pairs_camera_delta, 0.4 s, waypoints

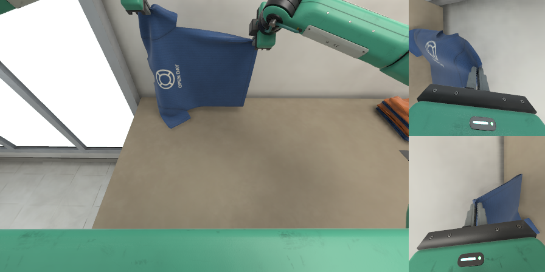R 180 -335 576, 0 -17 99, -1 98 17, 5. L -180 -394 507, 0 -16 99, 1 -99 -16, 4. Base. Head 0 52. Camera 1407, 0 -61 -79

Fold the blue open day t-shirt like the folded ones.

R: position x=+0 y=-36 z=-45 rotation rx=+0.4 ry=+0.0 rz=+0.0 grip=+2 | L: position x=+0 y=-35 z=-45 rotation rx=+0.4 ry=-0.1 rz=+0.0 grip=+2 | base forward=+0 left=+0 turn_left=+0.0 | head pan=+0.2 tilt=+0.0
